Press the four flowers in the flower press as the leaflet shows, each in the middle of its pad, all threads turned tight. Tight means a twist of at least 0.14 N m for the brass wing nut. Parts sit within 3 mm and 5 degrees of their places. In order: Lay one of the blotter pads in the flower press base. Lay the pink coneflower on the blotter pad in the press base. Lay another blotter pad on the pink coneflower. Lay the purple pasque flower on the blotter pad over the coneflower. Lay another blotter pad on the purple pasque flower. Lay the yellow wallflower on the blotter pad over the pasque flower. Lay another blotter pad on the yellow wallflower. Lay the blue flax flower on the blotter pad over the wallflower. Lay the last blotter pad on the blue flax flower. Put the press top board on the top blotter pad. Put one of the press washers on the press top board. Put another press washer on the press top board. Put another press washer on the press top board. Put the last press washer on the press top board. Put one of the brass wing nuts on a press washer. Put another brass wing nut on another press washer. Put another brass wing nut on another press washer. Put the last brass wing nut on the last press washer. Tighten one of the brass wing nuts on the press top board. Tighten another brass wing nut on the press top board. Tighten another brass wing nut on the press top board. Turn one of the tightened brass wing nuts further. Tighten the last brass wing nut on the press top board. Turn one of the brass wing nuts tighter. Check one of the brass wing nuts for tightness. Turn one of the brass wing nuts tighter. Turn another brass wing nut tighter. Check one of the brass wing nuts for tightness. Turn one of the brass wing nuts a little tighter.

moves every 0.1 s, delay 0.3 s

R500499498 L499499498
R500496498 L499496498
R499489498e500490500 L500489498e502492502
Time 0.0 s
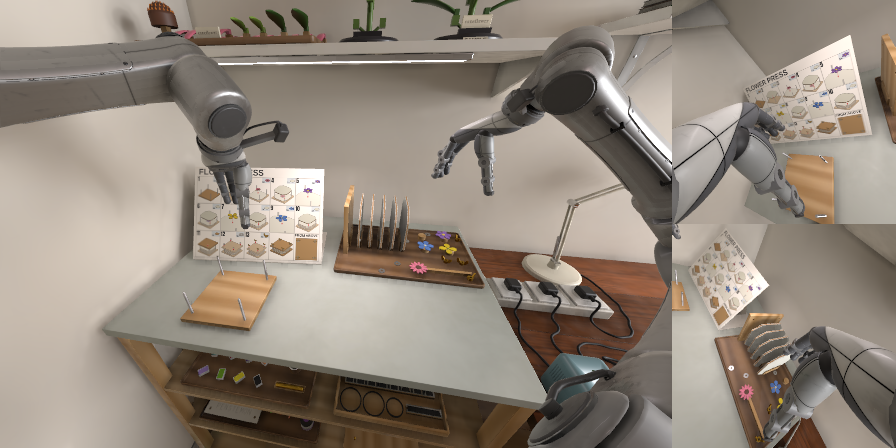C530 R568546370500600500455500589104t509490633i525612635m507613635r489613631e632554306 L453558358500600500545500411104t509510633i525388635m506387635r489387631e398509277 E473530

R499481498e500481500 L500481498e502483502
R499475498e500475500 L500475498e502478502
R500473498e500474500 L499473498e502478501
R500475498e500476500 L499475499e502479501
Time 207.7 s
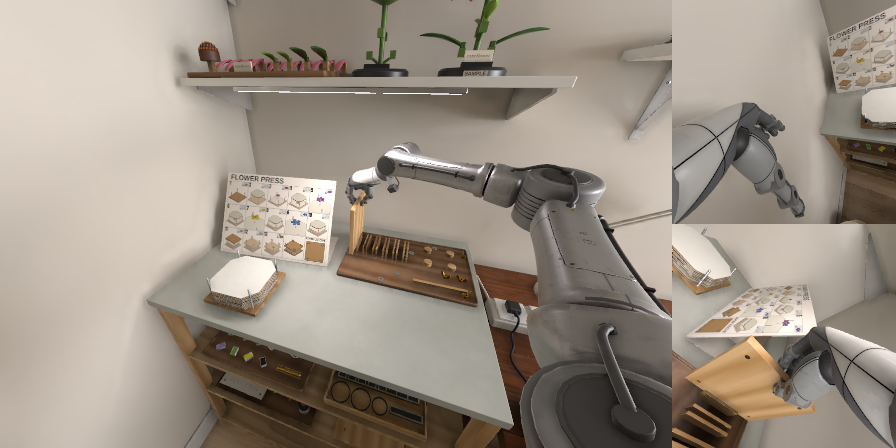C530 R521589437498593537406486531008t517539634i526563635m507564635r489545562e597545340 L372546312500600500545500411104t509510633i525388635m506387635r489387631e356518209 E473530

R505490497t503528488
Rt503528488
Rt503528488
R500498498t503528488
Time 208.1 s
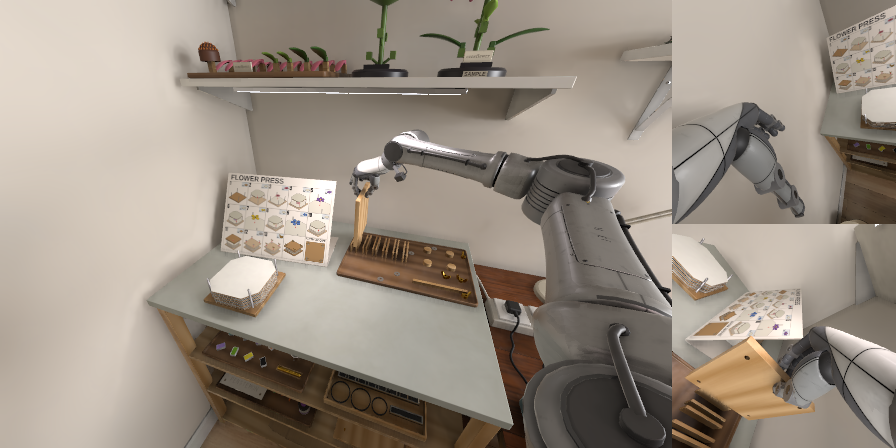C530 R524582436498593537406486531008t517539634i526562635m507564635r489546560e599541338 L372546312500600500545500411104t509510633i525388635m506387635r489387631e356518210 E473530

Rt503528488
Rt503528488
Rt503528488
R499497497501500499500t503528488
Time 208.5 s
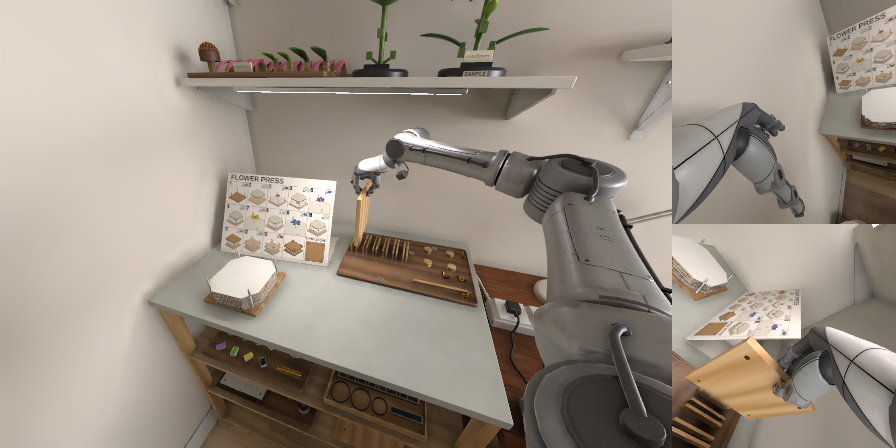C530 R525581435498593537406486531008t517539634i526562635m507564635r489546560e599540338 L372546312500600500545500411104t509510633i525388635m506387635r489387631e356518209 E473530

R498496494502500497500t503528488
R495493489503499494500t503528488
R492490482504498490500t503528488
R489488477506497486500t503528488
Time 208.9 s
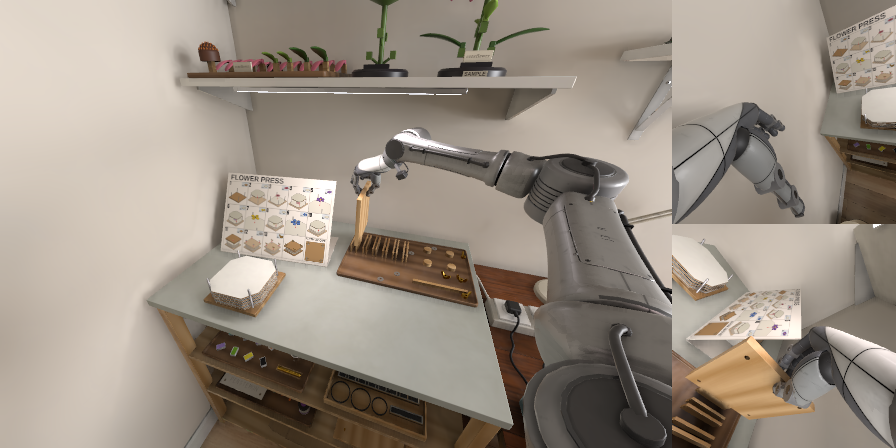C530 R525581435499593537406487531008t517539634i526562635m507564635r489546560e599540338 L372546312500600500545500411104t509510633i525388635m506387635r489387631e356518209 E473530

R487487474506496484500t503528488
R486485472506496483500t503528488
R486486471506496482500t503528488
R485486471506495482500t503528488
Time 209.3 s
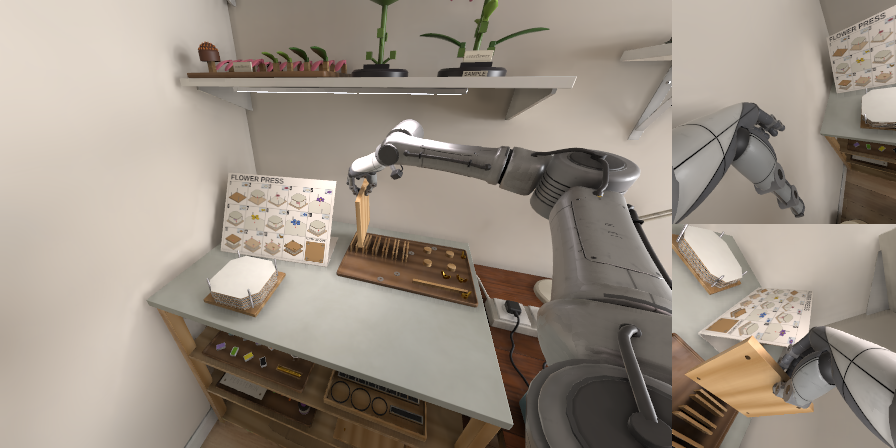C530 R522577428513589544404500527008t517539634i526562635m507564635r489546560e600537337 L372546312500600500545500411104t509510633i525388635m506387635r489387631e356518209 E473530

R485486471505494482500t503528488
R484486471505493482500t503528488
R484487471504493482500t503529488e480489508
R483488470504493482500t503529487e478487508
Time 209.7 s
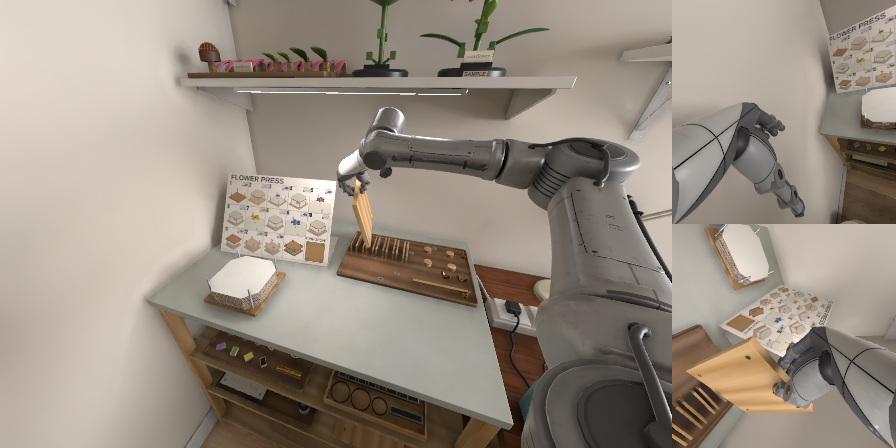C530 R517572417531579553405523522008t517538634i526562635m507564635r489546560e598533337 L372546312500600500545500411104t509510633i525388635m506387635r489387631e356518210 E473530

R482487469504493482500t504529487e476487508
R481487469503492482500t504529487e474489509
R480487469503491482500t504529487e472489509
R479488468503491482500t504529487i497487495e470487508
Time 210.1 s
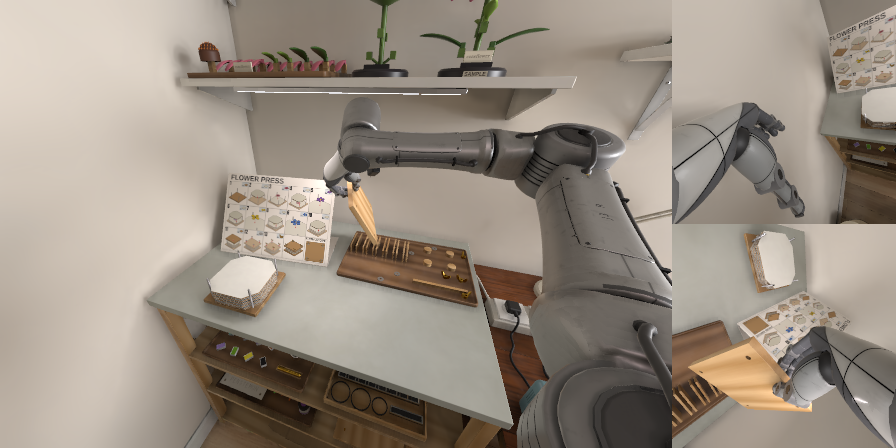C530 R511566406544565562412545515008t517538634i526562635m507563634r489546560e592528339 L372546312500600500545500411104t509510633i525388635m506387635r489387631e356518210 E473530

R478489468503491483500t504529487e468486507
R475489467502490483500t504529487
R473490467502489483500t504529487
R470492468503489484500t504529487
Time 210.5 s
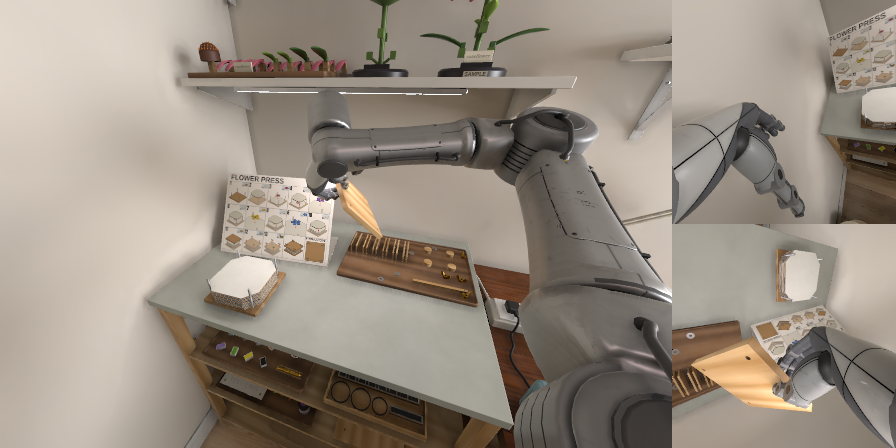C530 R502561393550550571425565507008t517538634i526562635m507563634r489546560e582523342 L372546312500600500545500411104t509510633i525388635m506387635r489387631e356518210 E473530

R468494469503489485500t504529487m499489495
R465497470503488485500t504529487
R461501471503487485500t504529487
R458507474504487486500t504529487e447496501
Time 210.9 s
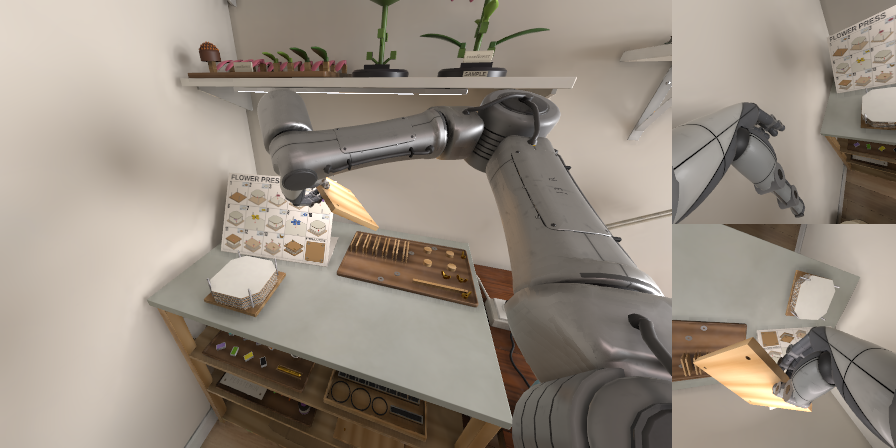C530 R490557381548535580441581499008t517538634i526562635m507563634r489546560e568517345 L372546312500600500545500411104t509510633i525388635m506387635r489387631e356518210 E473530

R456514478504487486500t504529487e446498498
R456520483504487487500t504529487e447494493
R457526487505487488500t504529487e449499492
R459530490505487489500t504529487e452510495
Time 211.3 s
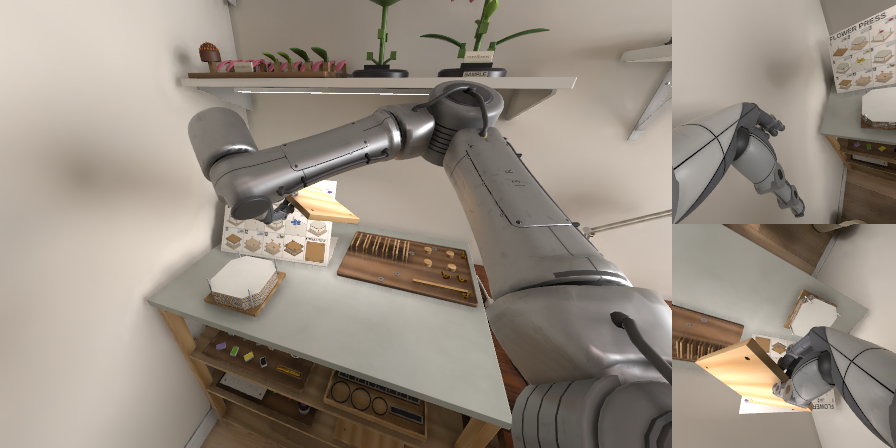C530 R473558370538522590460592494008t517538634i526562635m507563634r489546560e548515346 L372546312500600500545500411104t509510633i525388635m506387635r489387631e356518210 E473530

R462536493504487490500t504530487e456522498
R464539496505488491500t504530487e460525498
R467542498505488491500t504530487e462527496
R469543498505489492500t504530487
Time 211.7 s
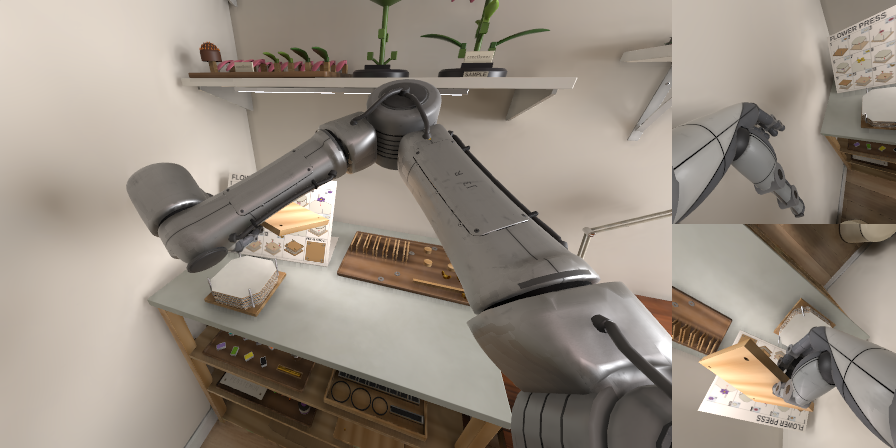C530 R454570365523511597478597494008t516538634i526562635m507563634r489546560e527515343 L372546312500600500545500411104t509510633i525388635m506387635r489387631e357518210 E473530

R471544498504490493500t504530487
R475542498504490493500t504530486
R479539499504491494500t504530486
R484533499503493496500t504530486m499490496
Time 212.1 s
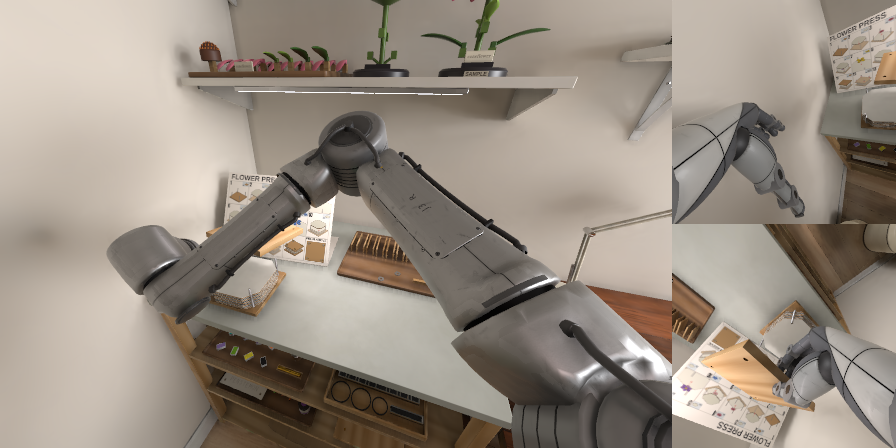C530 R438587364509502600491600498008t516538634i526562635m507563634r489546560e510525341 L372546312500600500545500411104t509510633i525388635m506387635r489387631e357518210 E473530

R488526499502495497500t504530486
R493518499502497498500t504530486
R496511499502498498500t504530486
R499505500t504530486
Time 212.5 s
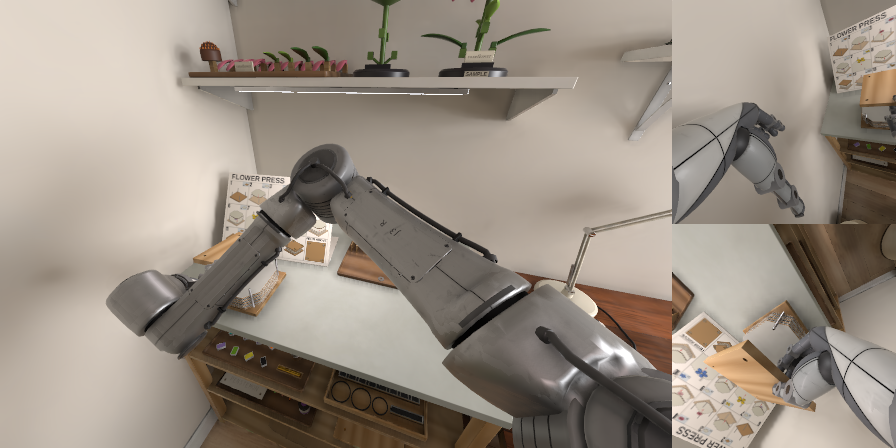C530 R429603364498498600499600502008t516538634i526562635m507562633r489546560e500537338 L372546312500600500545500411104t509510633i525388635m506387635r489387631e357518210 E473530

Rt504530486
Rt504530486
Rt504530486
Rt504530486m499491497
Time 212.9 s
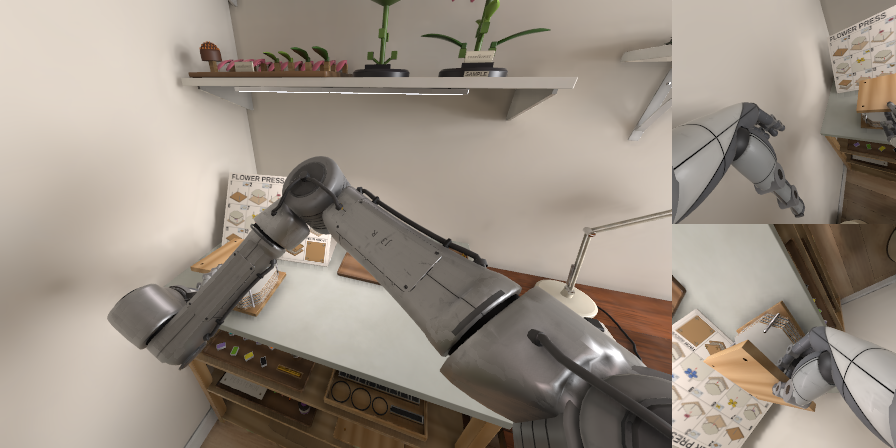C530 R426607364496496600502600504008t516538634i526562635m507562633r489546560e496541337 L372546312500600500545500411104t509510633i525388635m506387635r489387631e357518210 E473530

Rt504530486
Rt504530486
Rt504530486
Rt504530486
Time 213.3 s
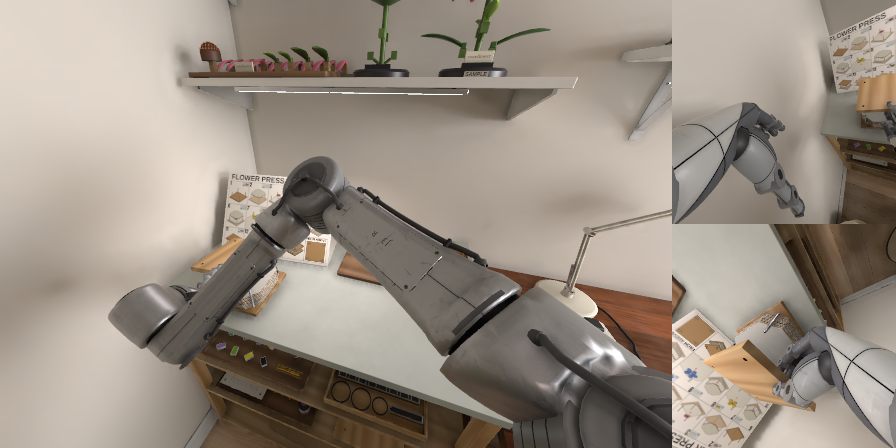C530 R426607364496497600501600503008t516538634i526562635m507563634r489546560e496541337 L372546312500600500545500411104t509510633i525388635m506387635r489387631e357518210 E473530

Rt504530486
Rt504530486
R503499500t504530486
Rt504530486
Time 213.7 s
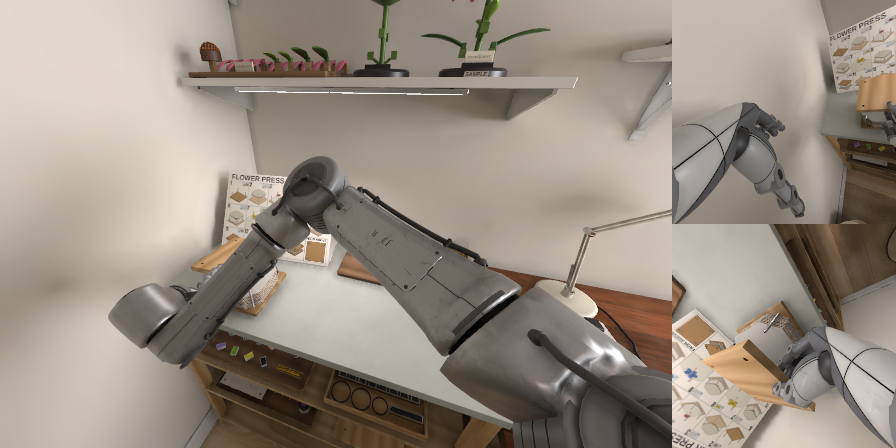C530 R426607364496497600501600503008t516538634i526562635m507563634r489546560e496541337 L372546312500600500545500411104t509510633i525388635m506387635r489387631e357518210 E473530

Rt504530486
Rt504530486
Rt504530486
Rt504530486
R502500499501500501500t504531486
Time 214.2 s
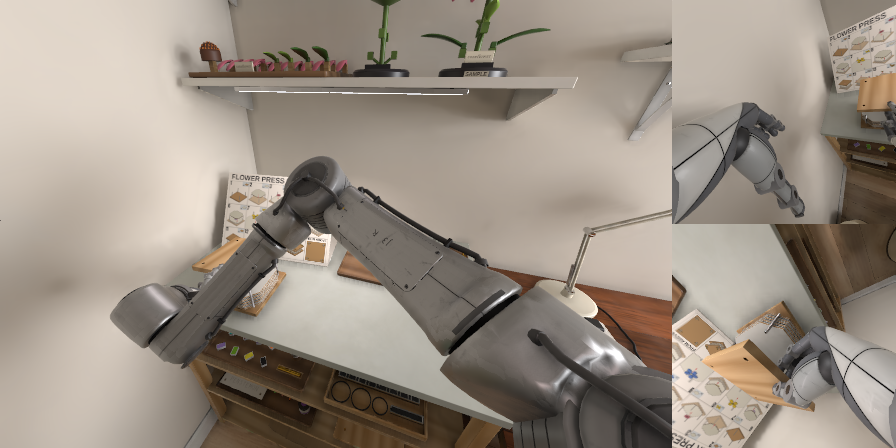C530 R427607364496497600501600503008t516538634i526562635m507563634r489546560e497541337 L372546312500600500545500411104t509510633i525388635m506387635r489387631e357518210 E473530

R502502499501500502500t504531486
R502506499501500504500t504531486m499491497
R502508499501500505500t504531486
R502507499501499504500t504531486
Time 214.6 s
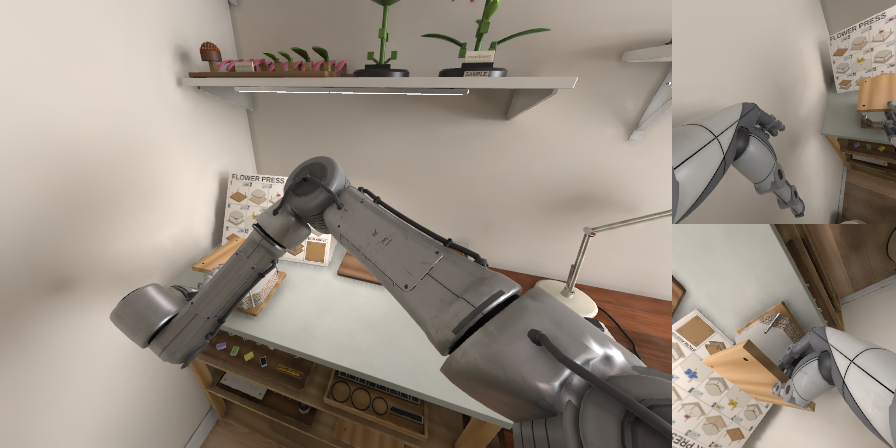C530 R427608364496496600501600504008t516538634i526562635m507563634r489546560e497541338 L372546312500600500545500411104t509510633i525388635m506387635r489387631e357518210 E473530

R502505499t504531486
R502502499500500501500t504531486
Rt504531486
Rt504531486
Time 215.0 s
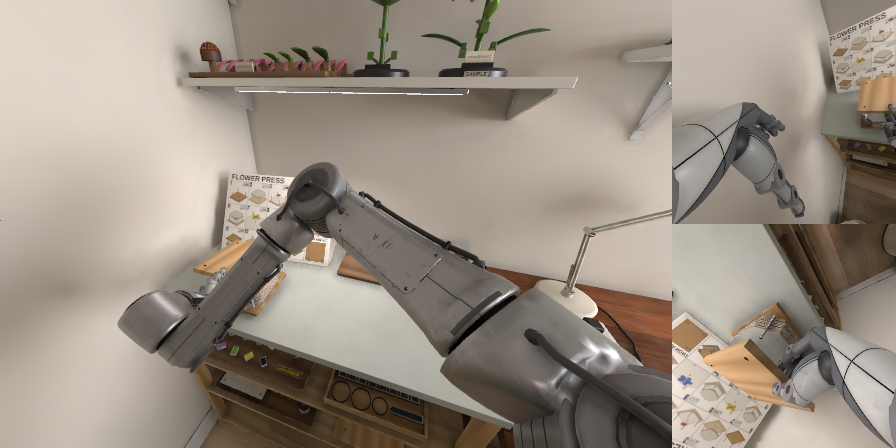C530 R427611364496496600495600504008t516538634i526562635m506563634r489546560e498544338 L372546312500600500545500411104t509510633i525388635m506387635r489387631e357518210 E473530

R501498499t504531486
Rt504531486
Rt504531486
Rt504531486
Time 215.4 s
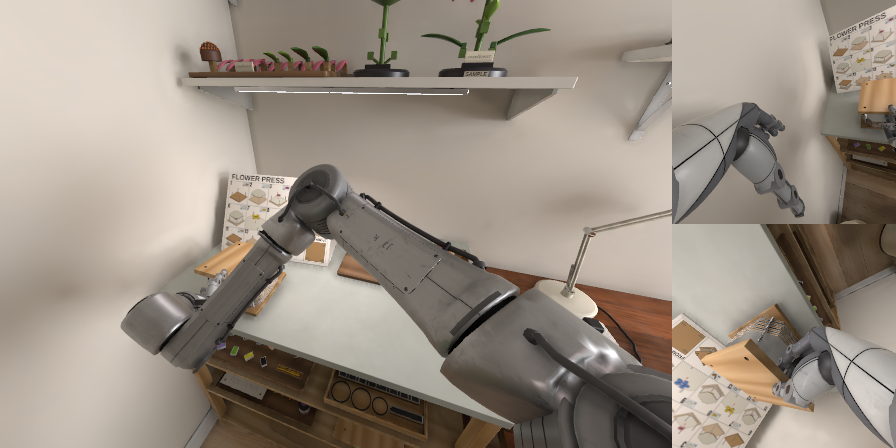C530 R427612364496496600494600503008t516538634i526562635m506563634r489546560e498545339 L372546312500600500545500411104t509510633i525388635m506387635r489387631e357518210 E473530

Rt504531486m500492497
Rt504531486
R502499500501499500500t504531486
R502501500t504531486
R502503500501499500500t504531486
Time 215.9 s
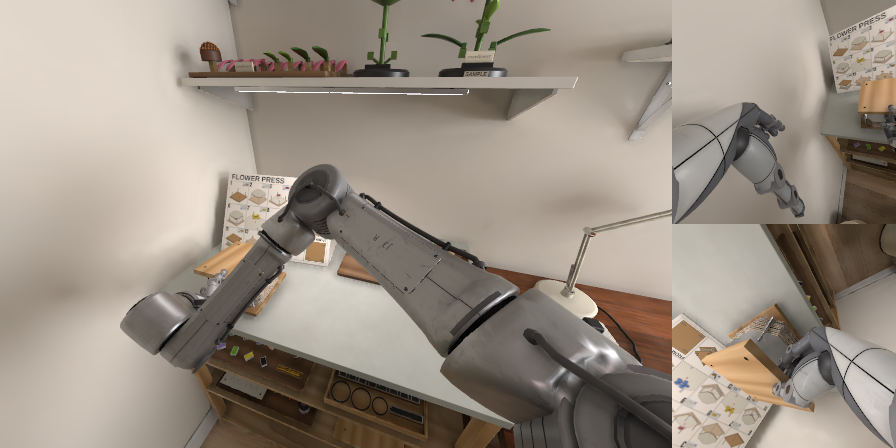C530 R427612364496496600494600503008t516538634i526562635m507563634r489546560e498545339 L372546312500600500545500411104t509510633i525388635m506387635r489387631e357518210 E473530

R502505500t504531486
R502505499501499499500t504531486
R502505499t504531486e498502499
R502504499t504531486e498502499
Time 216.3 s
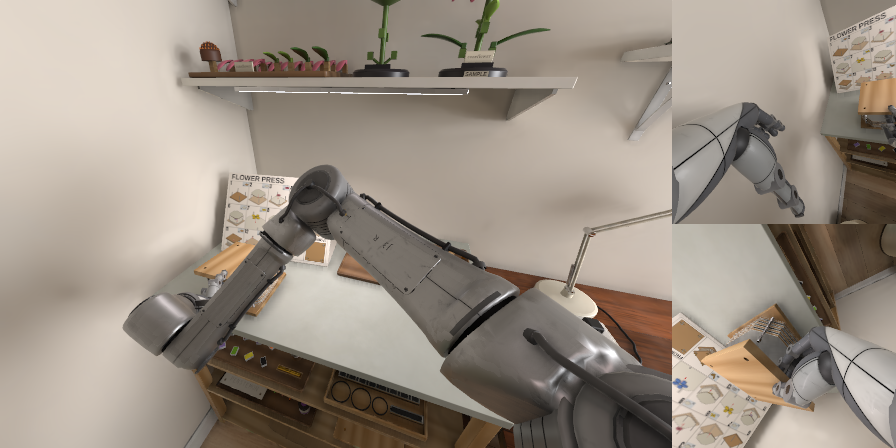C530 R427613364494496600494600503008t516538634i526562635m507563634r489546560e498545339 L372546312500600500545500411104t509510633i525388635m506387635r489387631e357518210 E473530

R501502500t504531486e498503499
R501501500t504531486m499492497e498504499
Rt504531486e498502499
Rt504531486
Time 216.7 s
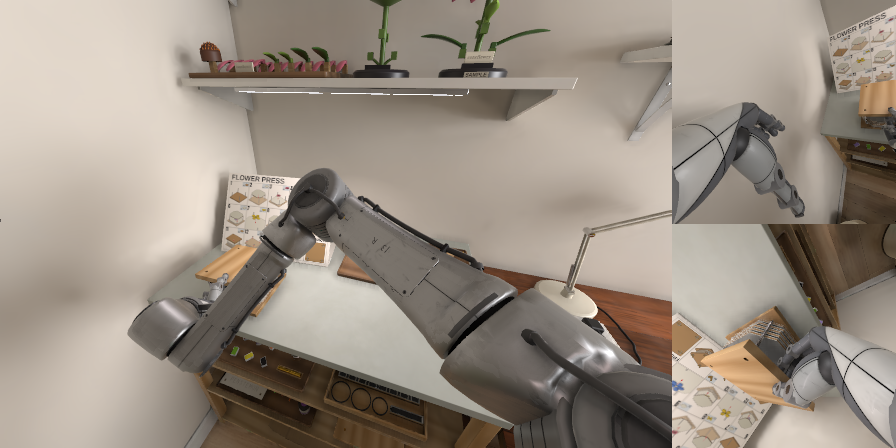C530 R427616364493496600495600504008t516538634i526562635m507563634r489546560e498547339 L372546312500600500545500411104t509510633i525388635m506387635r489387631e357518210 E473530

Rt504531485
Rt504531485i497487495
Rt504531485
Rt504531486
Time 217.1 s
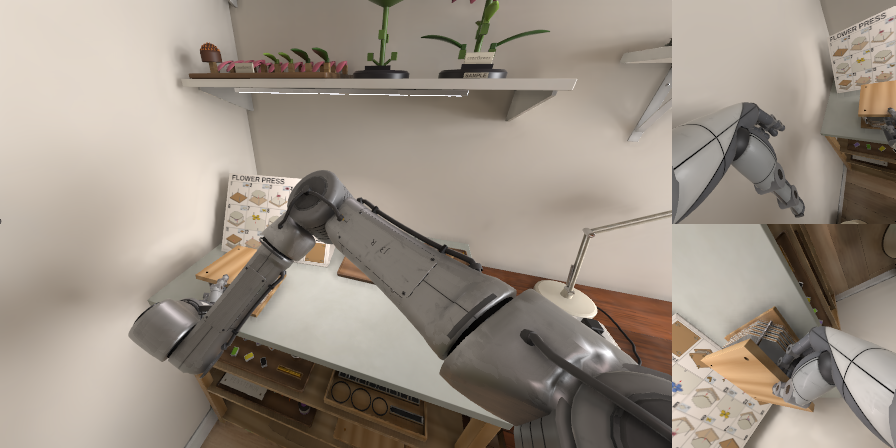C530 R427617364494496600495600504008t516538634i526562635m506563634r489546560e497548339 L372546312500600500545500411104t509510633i525388635m506387635r489387631e357518210 E473530

Rt503530486
R502499499500500501500t502523490i499490496m500494498
Rt501508498i500496499m500498500
R502499499500500500500t500499500i500501500m500501500
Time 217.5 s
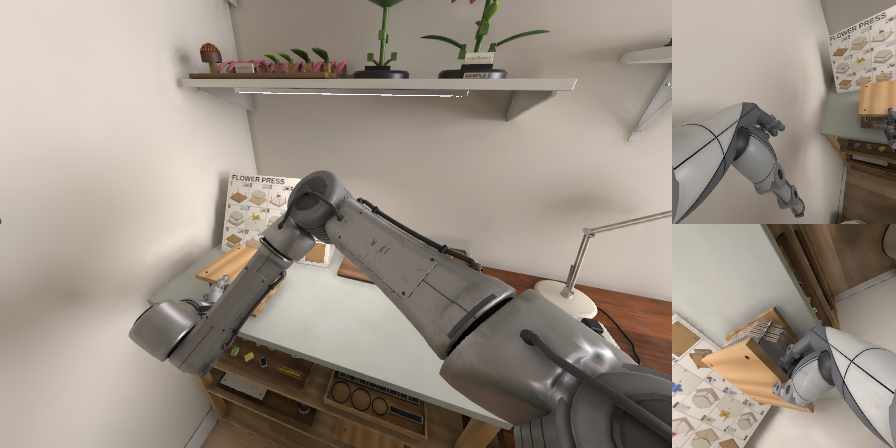C530 R427617364494496600495600504008t517538634i525563635m506563634r489546560e497547339 L372546312500600500545500411104t509510633i525388635m506387635r489387631e357518210 E473530

hold
R501498500i499501500
Rt500500499i499500500m500500499
Rt500497500i500502500m500502500
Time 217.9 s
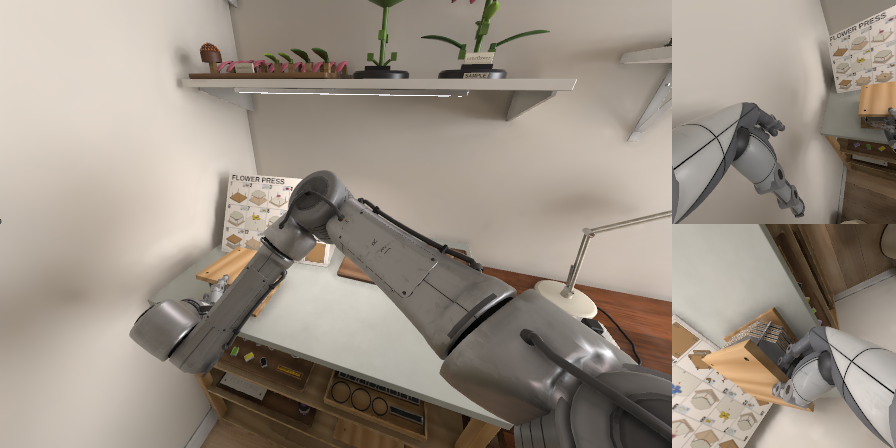C530 R427617364494497600494600503011t516537634i526563635m507564634r489546560e498548339 L372546312500600500545500411104t509510633i525388635m506387635r489387631e357518210 E473530

Rt499494500i500505500m500505500r500499503
Ri500504499m500505500r500499506
Ri500504499m500506500
Ri500502500r500499506
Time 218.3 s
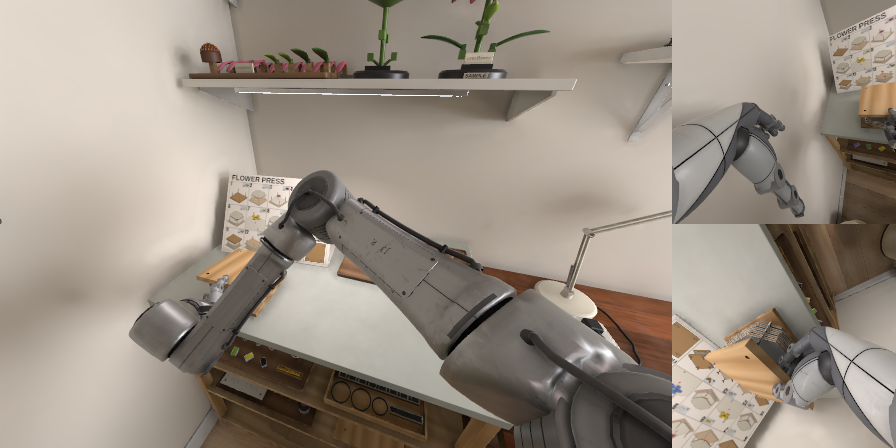C530 R427617364494497600495600503015t516536634i525568636m507567635r489546560e498548339 L372546312500600500545500411104t509510633i525388635m506387635r489387631e357518210 E473530

R501500499498500501500i500500501m500504501r500499505
R501499499496500501500r500498504
R502497499493500502500r500499503
R502496499490500503500
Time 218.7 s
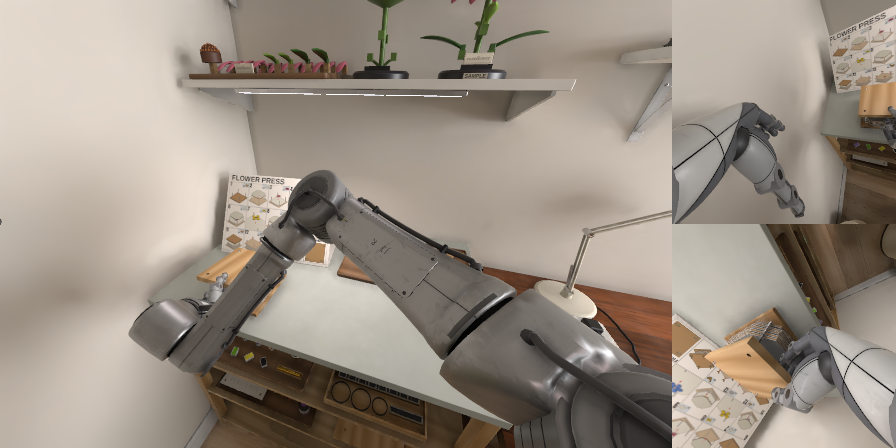C530 R427616364494496600494600503025t515531634i525573635m507572634r489545567e498547339 L372546312500600500545500411104t509510633i525388635m506387635r489387631e356518210 E473530

R501496499488500504500i500498499
R501496500487500504500m500499500
R502496500487500505500i500497499m500497500
R502497500487500505500
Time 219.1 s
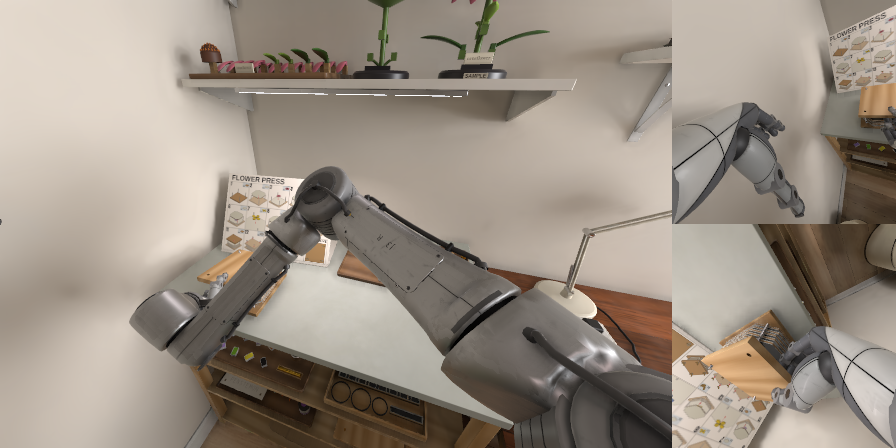C530 R427616364494506600492599493027t515531634i526573636m507575636r489543571e501546341 L372546312500600500545500411104t509510633i525388635m506387635r489387631e357518210 E473530

R501498500488500504500i500497499m500496499
R501500501488500504500i500497499
R501501500490500503500m500496499
R501501498492500503500
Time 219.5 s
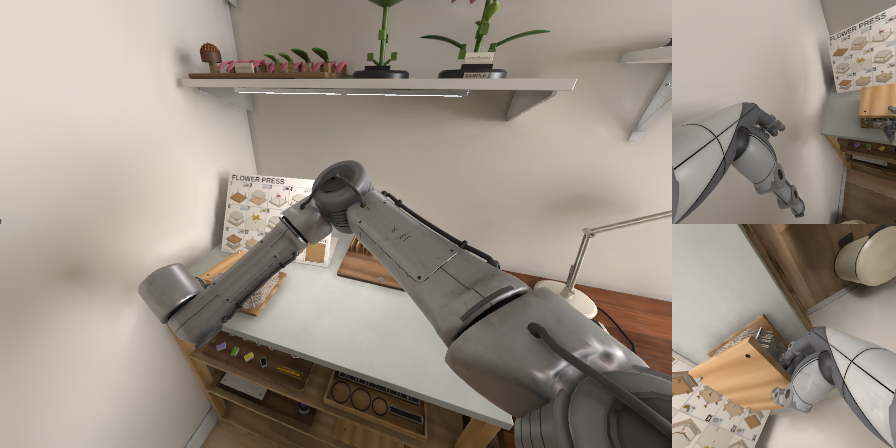C530 R427616364493525597485596474026t515531634i526573636m507575636r489543571e508545344 L372546312500600500545500411104t509510633i525388635m506387635r489387631e357518210 E473530

R501501496495499502500
R500501494
R500502494499500500500i500501501
R500503494i500502501
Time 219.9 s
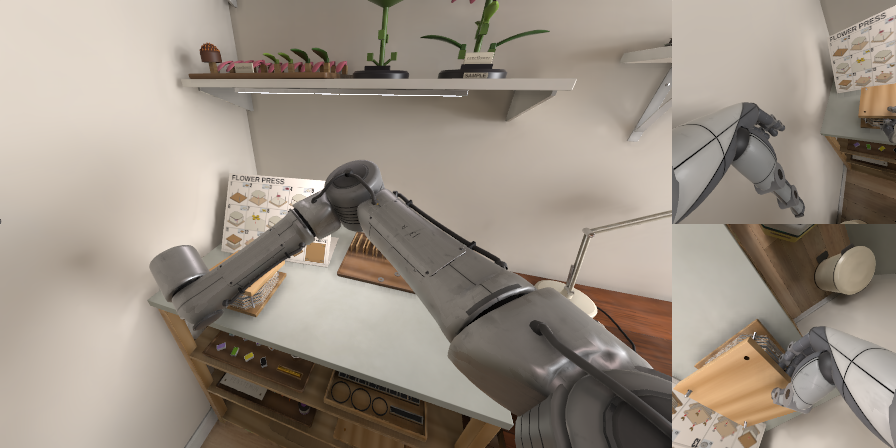C530 R427618363491538592481590461023t515531634i526569634m507572635r489543571e512545346 L372546312500600500545500411104t509510633i525388635m506387635r489387631e356518210 E473530

R500504496m500500499
R500506496i499500500m500501500
R501507497m500501500
R501508498m500500501
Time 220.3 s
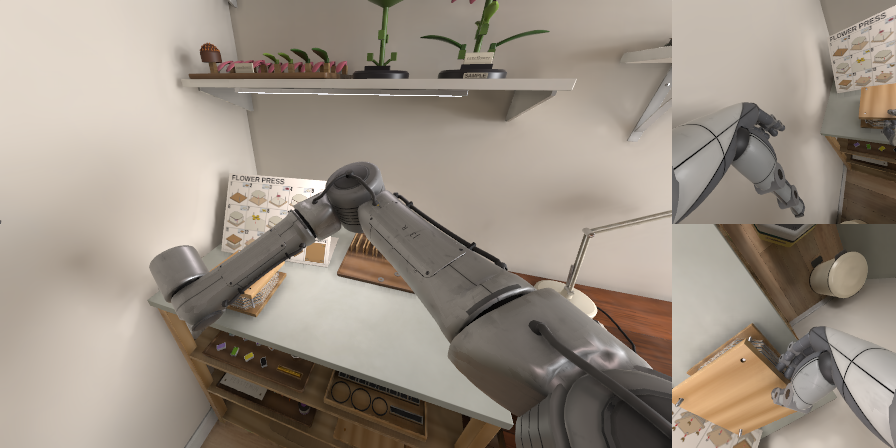C530 R426619361491541591481589458024t515531634i526571635m507571635r489543571e512546346 L372546312500600500545500411104t509510633i525388635m506387635r489387631e356518210 E473530

R501507499
R501506499i500499500
R501503497
R500501495
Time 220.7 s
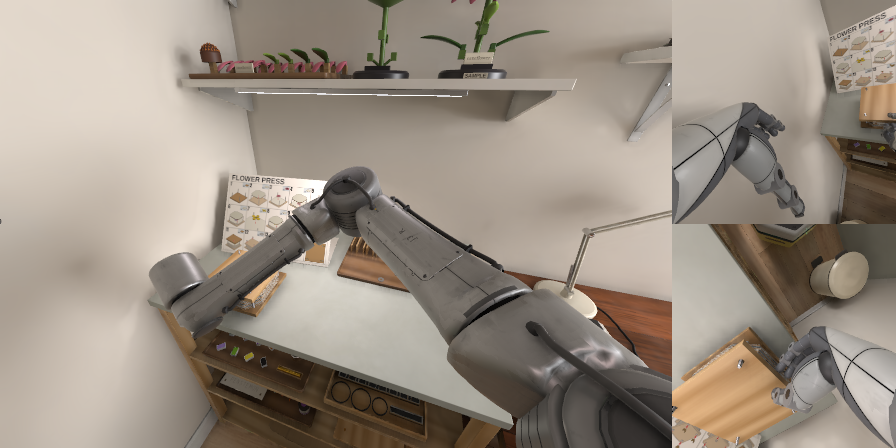C530 R426622360491541591481589458024t515531634i525572636m507571635r489543571e511548346 L372546312500600500545500411104t509510633i525388635m506387635r489387631e356518210 E473530

R499497491
R498494487
R497488485
R497482487e492487495
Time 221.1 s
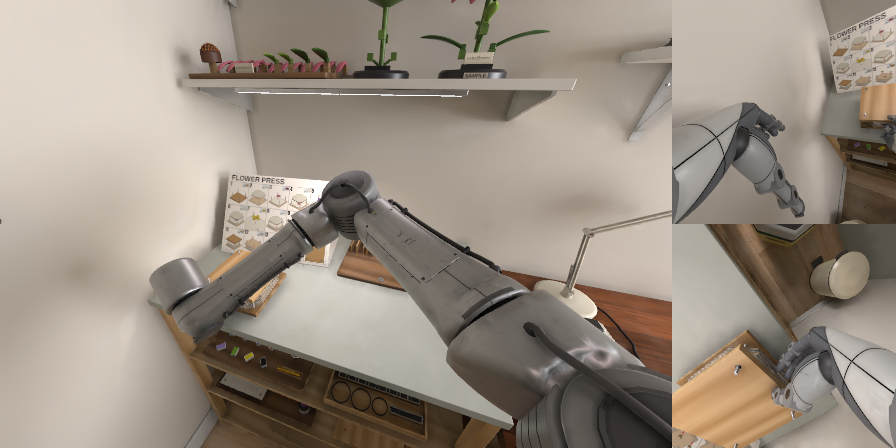C530 R426624359491541591481589458024t515531634i525571636m507571636r489543571e510550346 L372546312500600500545500411104t509510633i525388635m506387635r489387631e356518210 E473530

R498474490
R499469493
R500473496
R501481497
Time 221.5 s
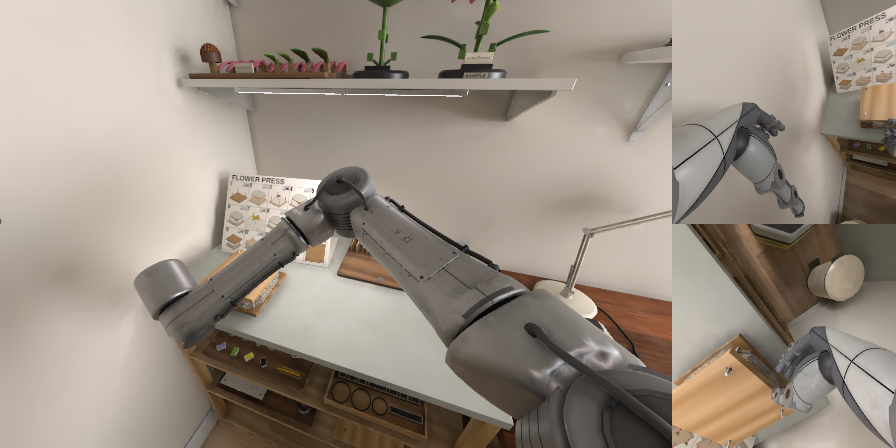C530 R424619354490541591481589458024t515531634i525571636m507571636r489543571e508546345 L372546312500600500545500411104t509510633i525388635m506387635r489387631e356518210 E473530

R501490498
hold
hold
hold
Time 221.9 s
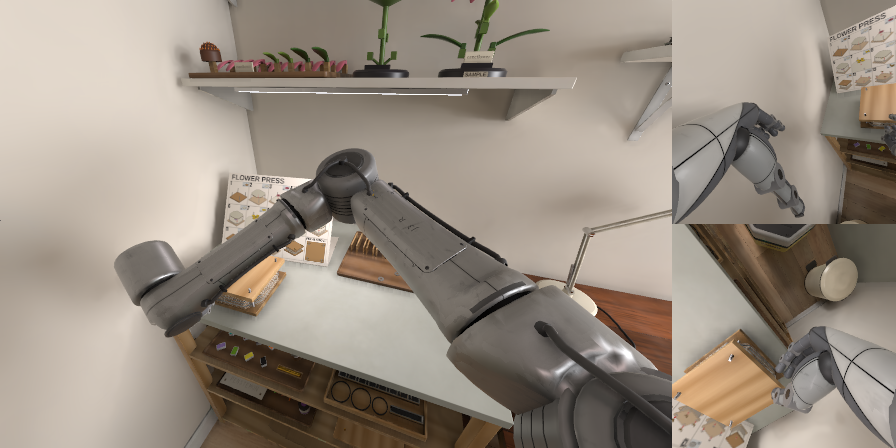C530 R423609352490541591481589458024t515531634i525571636m507571636r489543571e508539344 L372546312500600500545500411104t509510633i525388635m506387635r489387631e357518210 E473530

hold
Rt500498501i501502501m500499499
Rt498490502i499512502m499492494
Rt496476502i497527502m499480475
Rt495467500i495533500m500478458
Rt495469497i492529496m502487460
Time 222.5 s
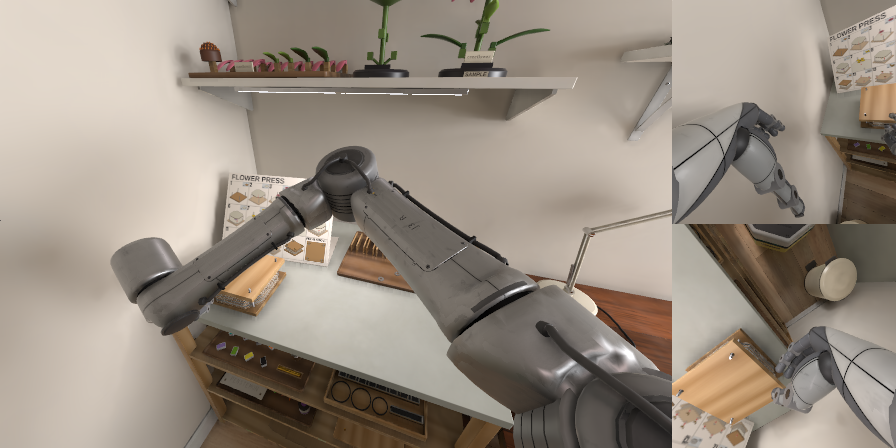C530 R423608352491541591481589458024t515531634i525571636m507571636r489543571e508538344 L372546312500600500545500411104t509510633i525388635m506387635r489387631e357518210 E473530

Rm502495473
Rm500499489
Rm500499494
Rm500501496
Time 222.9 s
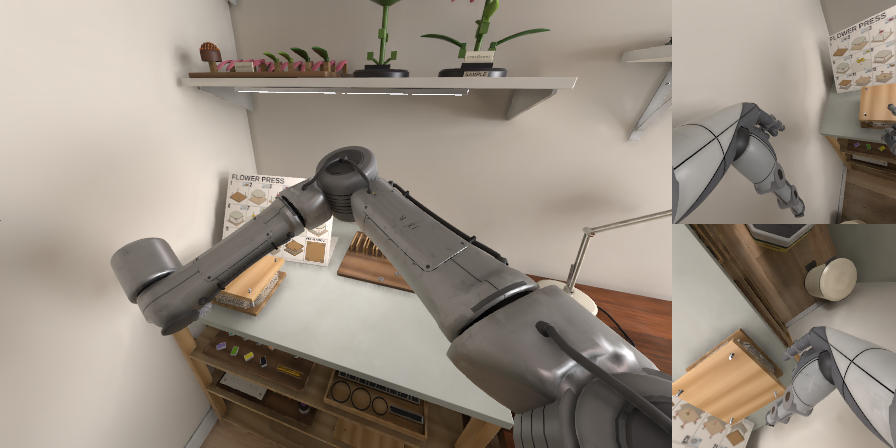C530 R423608352491541591481589458062t510498635i520605637m507547595r489543571e508538344 L372546312500600500545500411104t509510633i525388635m506387635r489387631e357518210 E473530

hold
hold
hold
hold
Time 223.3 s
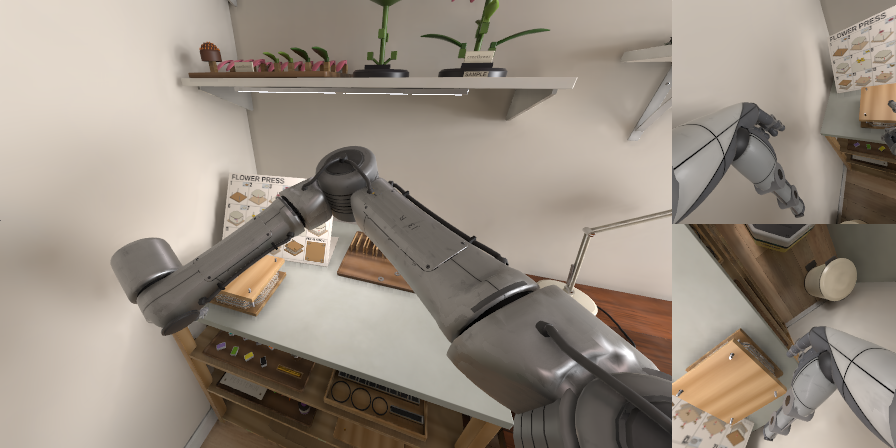C530 R423608352491541591481589458073t509490633i516612634m507547581r489543571e508538344 L372546312500600500545500411104t509510633i525388635m506387635r489387631e357518210 E473530

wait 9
R505495501499502501500t501505501i500492502
R510491503497504502500t502509501i500489502
R519484507494507503500t502511501i500487501
R526480510492510504500t502511500i500489499
R534477513490512506500t502510498i500490496
R539478514488514506500t502510495i500490493
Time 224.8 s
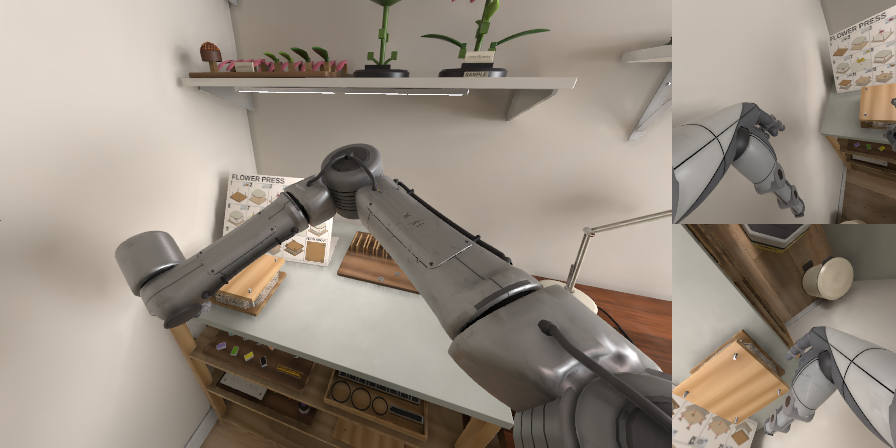C530 R426606353493543590477587456062t510497634i516603636m507547581r489543571e510537344 L372546312500600500545500411104t509510633i525388635m506387635r489387631e357518210 E473530

R542481516488515506500t503510492i500490491
R543485517488515506500t503510490i500491492e546492507
R544489517488515506500t502510493i500491495e549497506
R545491518487515507500t502510496i501490498e550500504
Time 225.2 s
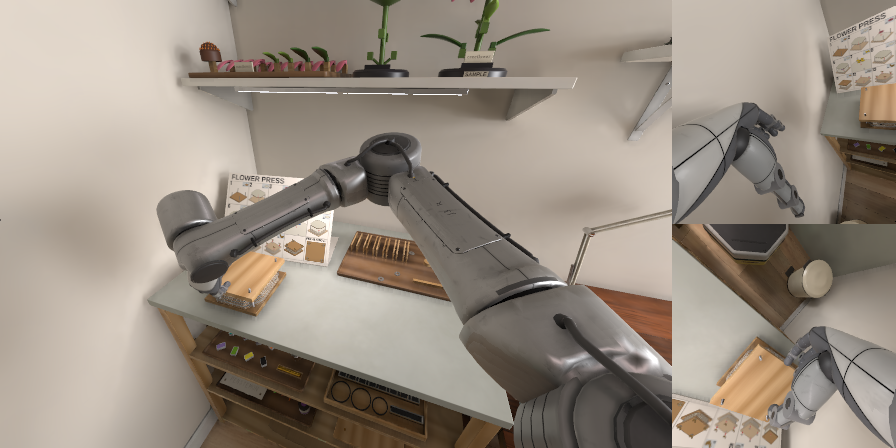C530 R440597358505556582462577449041t512511631i517589630m507547581r489543571e526533349 L372546312500600500545500411104t509510633i525388635m506387635r489387631e356518210 E473530

R547495518487515506500i500497499
R546498518488515506500t501505500i501497500
R546501518488515506500t500503500i500498500
R546503518488514506500t498494502i500497499m500500499
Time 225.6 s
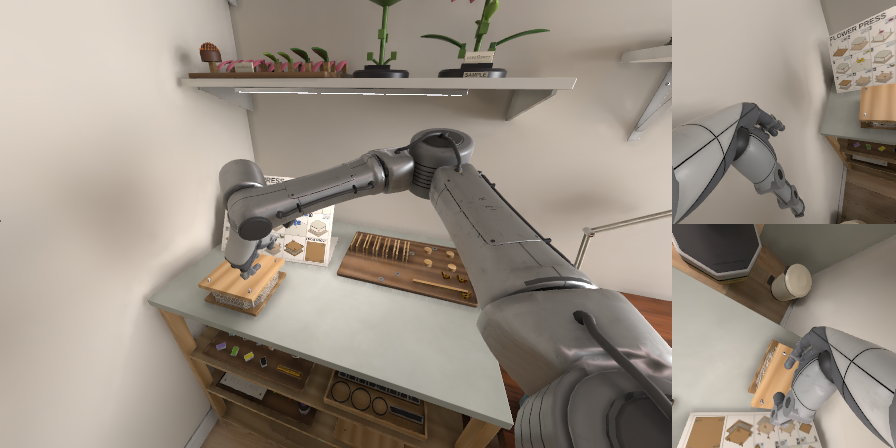C530 R459594365515571569444563447023t515523622i517576624m507547581r489543571e547532351 L372546312500600500545500411104t509510633i525388635m506387635r489387631e356518210 E473530

R546504518488514506500t500504498i502489497m500500497r500500498
R545506518488514506500t500501499i500499500m499500500r501500500e541505490
R546510518488515506500t501510498i501495499m500500499r500500499e540505488
R545512518488515506500t500501500i499505501m500500501r500500501e536507488
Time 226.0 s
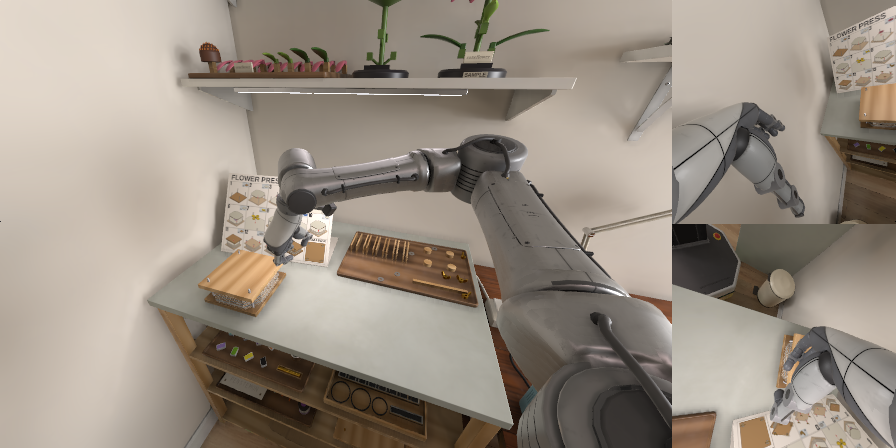C530 R478596372520583551428548450021t515523623i517574623m507547580r489543571e568534350 L372546312500600500545500411104t509510633i525388635m506387635r489387631e356518210 E473530

R544513517488515506500i499503501m500500501e533510488
R543515517488514506500e529509488
R543518517488514506500e526509488
R542520517488514507500e522511490
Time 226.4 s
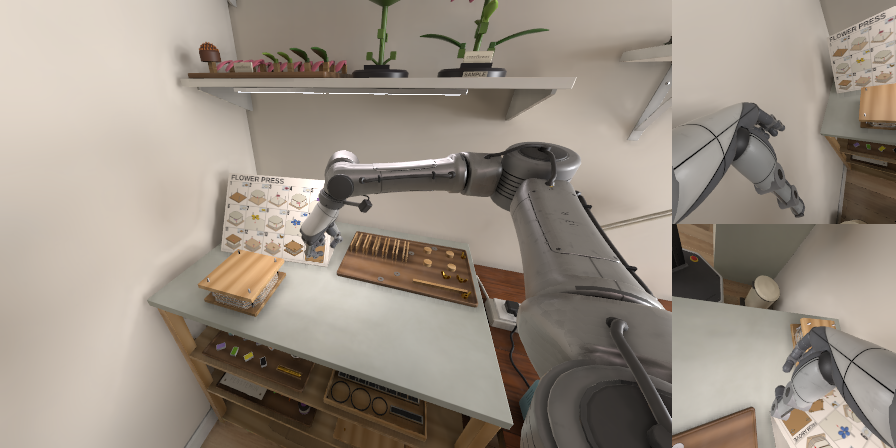C530 R497600379521593531414533460014t516529622i518571623m507547579r489543571e586536345 L372546312500600500545500411104t509510633i525388635m506387635r489387631e356518210 E473530

R541522516488515506500e519512491
R540524515488515506500e515513493
R538526514488514506500e511514495
R535527513489513506500e508516497
